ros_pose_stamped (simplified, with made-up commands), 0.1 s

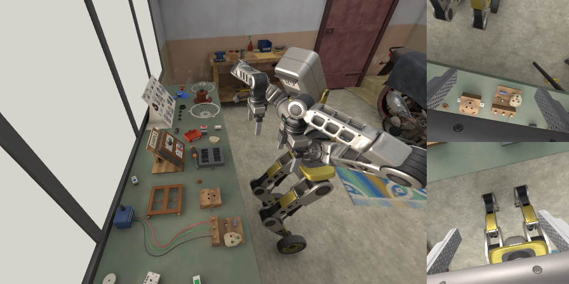R 278 23 300, 0 0 -100, 0 -100 0, 110. L 221 260 311, 0 0 -100, 0 100 0, 110. Base. Camera 517 739 808, -5 -77 -63, -99 10 -5
right_pose: {position: {x: 0.2784, y: 0.0234, z: 0.2995}, orientation: {x: 1.000, y: 0.000, z: 0.001, w: 0.000}}
right_gripper: {position: 0.1100}
left_pose: {position: {x: 0.2213, y: 0.2597, z: 0.3115}, orientation: {x: 0.000, y: 1.000, z: -0.001, w: 0.000}}
left_gripper: {position: 0.1100}
base: {forward: 0.0000, left: 0.0000, turn_left: 0.000}

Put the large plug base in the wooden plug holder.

right_pose: {position: {x: 0.2782, y: 0.0233, z: 0.2996}, orientation: {x: 1.000, y: 0.000, z: 0.001, w: 0.000}}
left_pose: {position: {x: 0.2208, y: 0.2599, z: 0.3115}, orientation: {x: 0.000, y: 1.000, z: 0.000, w: 0.000}}
base: {forward: 0.0126, left: 0.0007, turn_left: 0.106}
